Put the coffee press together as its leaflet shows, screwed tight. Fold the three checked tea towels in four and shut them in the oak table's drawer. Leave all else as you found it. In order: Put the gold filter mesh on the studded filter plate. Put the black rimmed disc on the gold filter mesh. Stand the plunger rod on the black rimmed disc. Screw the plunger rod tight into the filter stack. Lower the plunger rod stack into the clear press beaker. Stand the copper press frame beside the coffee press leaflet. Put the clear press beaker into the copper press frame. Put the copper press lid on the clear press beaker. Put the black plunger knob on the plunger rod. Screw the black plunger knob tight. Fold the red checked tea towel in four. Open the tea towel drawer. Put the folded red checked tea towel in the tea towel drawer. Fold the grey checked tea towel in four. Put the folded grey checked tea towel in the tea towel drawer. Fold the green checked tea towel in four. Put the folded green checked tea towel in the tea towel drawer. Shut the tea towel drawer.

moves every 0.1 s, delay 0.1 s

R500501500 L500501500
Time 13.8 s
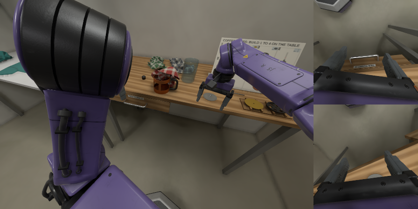C543 R561584339500600500418500558094e571540257 L448586358500600500418500558094e479512282 E535543

hold
R501501500500501500500
R502502500501502500500
R503503500502504500500
R504504501503505500500
R505504501503507501500
R505505501504508501500
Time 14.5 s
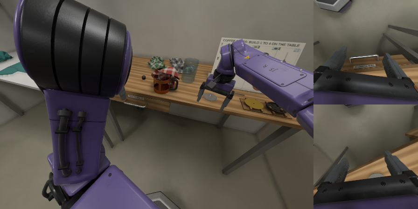C543 R562585340500600502421499561094e573540256 L448586358500600500418500558094e479512282 E535543

R505505501505510501500
R505505501507512502500
R504505501508514503500
R503504501509515505500
R501503501510516506500
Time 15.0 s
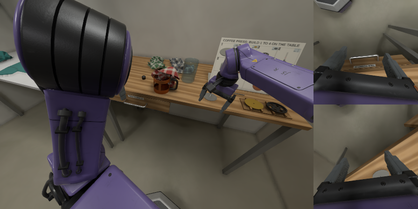C543 R564587340499599510431492572094e579538252 L448586358500600500418500558094e479512283 E535543

R498501501511517508500
R494499500512518510500
R490497498512519513500
R487493496513520516500
R484489495514521518500
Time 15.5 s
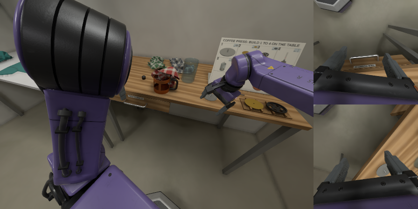C543 R563587340492596527454472584094e590537244 L448586358500600500418500558094e479512283 E535543

R482484494515522521500
R482480495517522523500
R485474497519521524500
R490467502522520525500
R496459506525518525500
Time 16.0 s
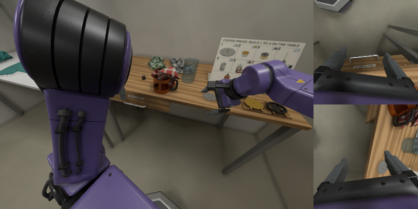C543 R556580339477581554495444582094e602537232 L448586358500600500418500558094e479512283 E535543

R502450510529516525500
R507441511532512524500
R510434509535506523500
R508430502536499521500
R502430490536491519500e515511476
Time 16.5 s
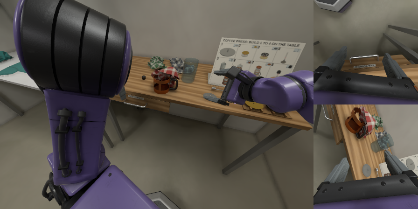C543 R557557342470540587535420549094e610538219 L448586358500600500418500558094e479512283 E535543

R494434476534483514500e513510476
R484444462530475508500e511508476
R477459451524470501500e509508477
R473477442518466494500e507507478
R473494436512465488500e506506479
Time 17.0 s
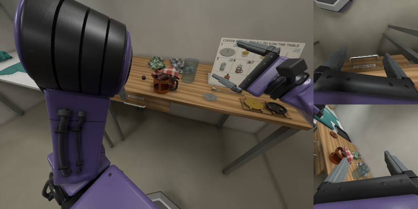C543 R553530331444490583543412519094e615542209 L448586358500600500418500558094e479512283 E535543

R477510434508465482500e505504479
R483525434503467476500e503502481
R492537436500470471500e502501482
R503545440497474468500e501501483
R514552445494478465500e500501484
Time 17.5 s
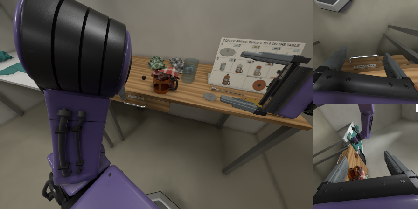C543 R544534303411503545508403523094e617544199 L448586358500600500418500558094e479512283 E535543

R526556450491482463500e500501485
R537557456490486462500e499500486
R546554461489490462500e499500487
R553549466489493462500e499501488
R558543469490496462500e499501489
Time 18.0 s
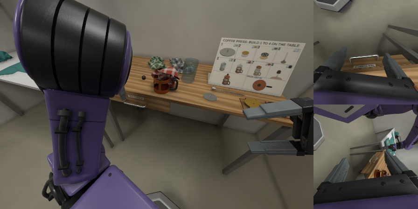C543 R555557281417553518453417529094e618545191 L448586358500600500418500558094e479512283 E535543

R561535473491499464500e499500489
R561528476492500466500e499500489
R560521478493501468500e499500491
R557515481494501471500e498500492
R553509483495502473500e498500493
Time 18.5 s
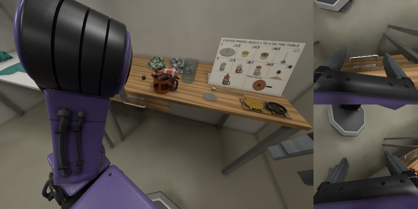C543 R580572269455589507418455536094e617547186 L448586358500600500418500558094e479512283 E535543

R548505485496502476500e498499494
R542501487496502479500e499499495
R536499489497502482500e499499496
R530498491497502486500
R524498493498502488500
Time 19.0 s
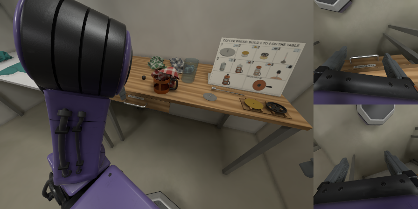C543 R600574262488599502410488541094e617547183 L448586358500600500418500558094e479512283 E535543

R518499494499501492500
R511499496499500494500
hold
hold
R500501501
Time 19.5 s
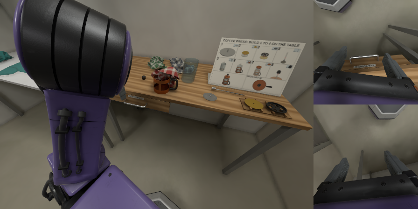C543 R607573260500600500409500542094e616546181 L448586358500600500418500558094e479512283 E535543

hold
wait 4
R500502500
hold
hold
hold
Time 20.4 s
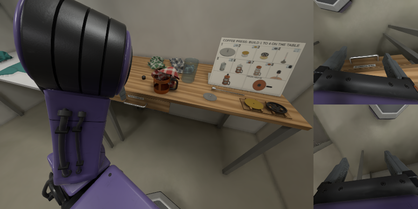C543 R607573260500600500409500542094e616546181 L448586358500600500418500558094e479512283 E535543

E499499
E484492
E455477
E421460
E394447
E386442
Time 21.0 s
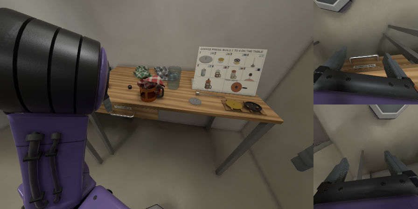C538 R600575278500600500403500525094e623548203 L425588346500600500409500542094e470514277 E524537

E399449
E430464
hold
hold
hold
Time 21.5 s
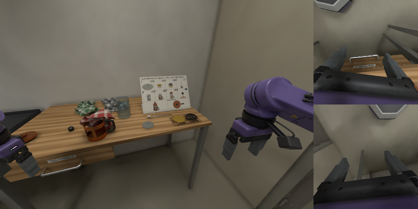C525 R571580313500600500401500483094e623553254 L384592304500600500400500501094e452519260 E501525

hold
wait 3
L501502501
L504504503499500498500
L508508508498501496500e491499501
L514512513497502494500e484497500
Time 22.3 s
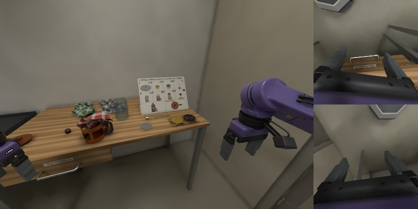C525 R570580314500600500402500482094e622553255 L384593303501600499400501500094e452519259 E500525

L520517519496503492500e478497500
L528519523495504489500e474497501
L536521525494505487500e469498502
L543520526493507486500e465499501
L550518525492508486500e461500501
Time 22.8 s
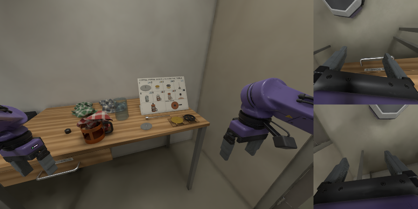C525 R570580314500600500402500482094e622553255 L395600312515598491401516505094e443518260 E500525

L555514523492510487500e459503501
L559508519491513488500e457505501
L560502514491514490500e456508501
L559495509492515492500e454511501
L554490504492514495500e453514501
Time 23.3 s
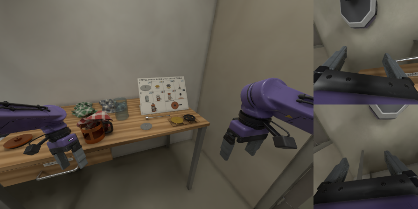C525 R570580314500600500402500482094e622553255 L419604320529592474408534518094e426520261 E500525

L546486499493512499500e451518502
L535485495493508503500e450523503
L522485492495504507500e449528502
L508485492498499511500e450532501
L497485495502495514500e452535499
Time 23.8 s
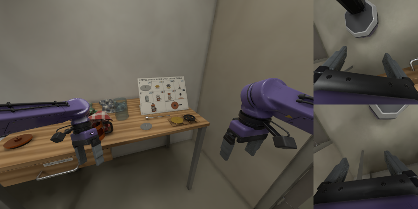C525 R570580314500600500402500482094e622553255 L435598319522590461410534527094e405528262 E500525

L487484500507490515500e456536497
L480484504510486515500e460536495
L475482508513483513500e465534493
L472481510515481511500e470532492
L471481510516480509500e475529491
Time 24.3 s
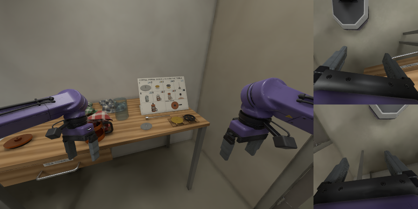C525 R570580314500600500402500482094e622553255 L429591320507597475401511514094e387543260 E500525

L471483509515480508500e479526490
L473485507513482506500e484521491
L477488506511485505500e488517493
L483491504508488503500e491513495
L490494503505493502500
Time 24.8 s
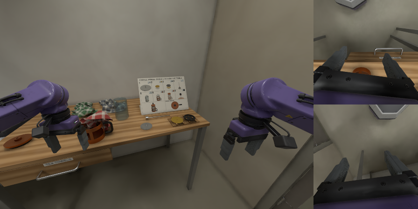C525 R570580314500600500402500482094e622553255 L417583324501600497401501488094e378553256 E500525

hold
hold
L500501500
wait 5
L500502500
hold
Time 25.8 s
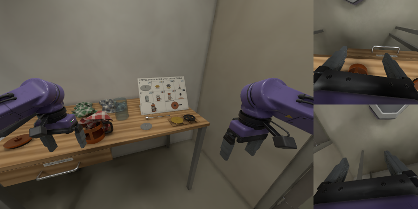C525 R570580314500600500402500482094e622553255 L415582324500600500401500483094e376555255 E500525

hold
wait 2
E509501
E532502
E566504
E601506
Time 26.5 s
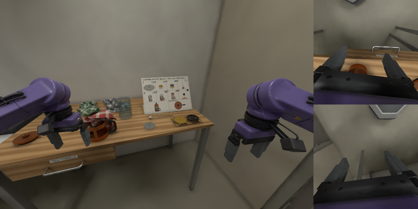C525 R575580310500600500401500488094e624553248 L421582329500600500401500489094e378555262 E503525

E628507
E642508
E641507
E623507
E593505
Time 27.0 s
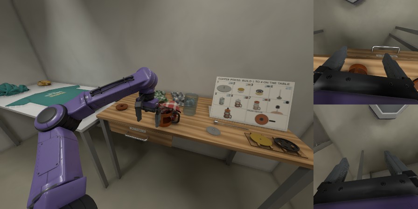C527 R610579248500600500414500550094e612552169 L498582356500600500414500551094e424554329 E540527

hold
hold
hold
hold
hold
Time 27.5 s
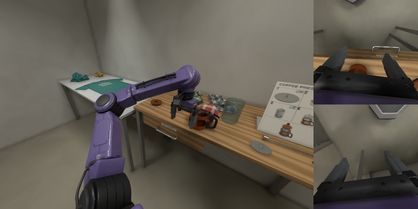C528 R612579220500600500429500570094e594552143 L531581352500600500430500571094e452554344 E555528

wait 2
R500500500 L500500500
R500496500e501498500 L500496500e500496500
R500490500e501492500 L500490500e500489500
R500482500e501484499 L500482500e500481500
R499475499e500476499 L500475499e500475499
R499470499e499472500 L499470499e500471499
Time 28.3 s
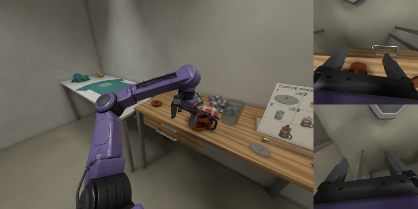C528 R612578220500600500429500570094e594553143 L531581352500600500430500571094e452555344 E555528

R500470500e499471500 L499470500e500471499
R500472500e499472500 L500472500e500472500
R500473500e499472500 L500473500e501473500
R500475500e500474499 L500475500e500474500
R500474500e500474500 L500474500e500473500
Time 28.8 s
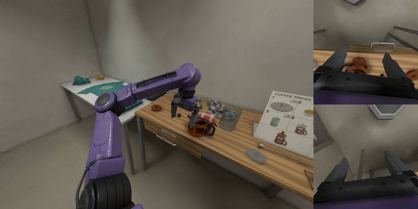C528 R612577220500600500429500570094e594553143 L531579352500600500430500571094e452554344 E555528

R500475500e500474500 L500475500e500474500
R500475500e500475499 L500475500e500474500
R500476500e500475499 L500476500e500475500
R500476500e500475499 L500476500e500475500
R500477500e500475499 L500477500e500475500
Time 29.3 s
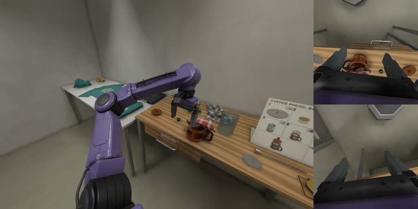C528 R612577220500600500429500570094e594553143 L531579352500600500430500571094e452554344 E555528

R500477500e500476499 L500477500e499475500
R500480500e501478499 L500480500e499477501
R500486500e501483498 L500486499e499483502
hold
L500499500
